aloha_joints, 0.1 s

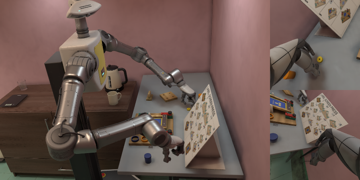R joints -9 70 -7 121 75 -51 -18, 465 -441 151, 0 0 -100, 74 67 0, 17, tips 16 27 122, 17 75 123, 7 47 80, -11 43 71. L joints 39 47 -68 95 39 -37 29, 641 185 34, 0 0 -100, -79 61 0, 23, tips 15 -24 122, 17 -78 124, 7 -47 80, -11 -44 71. Torso joints 910. Base. Camera 399 -1259 922, -7 89 -45, 99 3 -11
[0.683, 0.824, -1.192, 1.650, 0.673, -0.645, 0.505, 0.22, 0.015, -0.024, 0.122, 0.017, -0.078, 0.124, 0.007, -0.047, 0.080, -0.011, -0.044, 0.071, -0.166, 1.215, -0.114, 2.107, 1.313, -0.896, -0.318, 0.17, 0.016, 0.027, 0.122, 0.017, 0.075, 0.123, 0.007, 0.047, 0.080, -0.011, 0.043, 0.071, 0.910, 0.000, 0.000, 0.000]

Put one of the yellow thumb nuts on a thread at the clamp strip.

[0.678, 0.810, -1.192, 1.635, 0.664, -0.641, 0.505, 0.19, 0.015, -0.027, 0.122, 0.017, -0.075, 0.123, 0.007, -0.047, 0.080, -0.011, -0.044, 0.071, -0.166, 1.215, -0.114, 2.107, 1.313, -0.896, -0.319, 0.17, 0.016, 0.028, 0.122, 0.017, 0.075, 0.123, 0.007, 0.047, 0.080, -0.011, 0.043, 0.071, 0.910, 0.000, 0.000, 0.000]
